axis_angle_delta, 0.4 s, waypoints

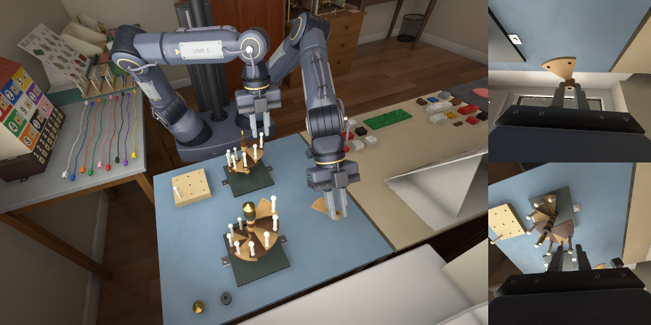R 442 45 951, 17 -3 -98, 17 98 0, 23. L 699 143 853, 60 -6 -80, 10 99 0, 18. Base. Camera 919 -126 1363, -67 16 -72, 32 94 -9

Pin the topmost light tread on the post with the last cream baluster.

right position: -0.2 -5.8 4.1; rotation: -0.01 0.01 1.00 4.1; gripper: 2.6
left position: -5.4 -2.9 3.4; rotation: 0.00 0.01 -1.00 18.0; gripper: 0.0
base: 0.0 0.0 0.0
